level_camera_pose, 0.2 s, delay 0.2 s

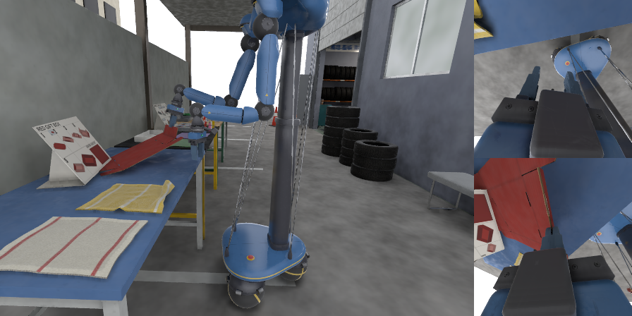R -401 223 1569, -23 96 -16, 78 28 55, 2. L -185 321 1209, 0 100 0, 37 0 93, 50. Base. Camera 1232, 1 26 97, 100 -3 0
R400556642477596484578528555002 L454580552500600500537500593050 B500500500

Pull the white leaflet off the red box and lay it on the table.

R411589650450578464563562546000 L454580552500600499537500593050
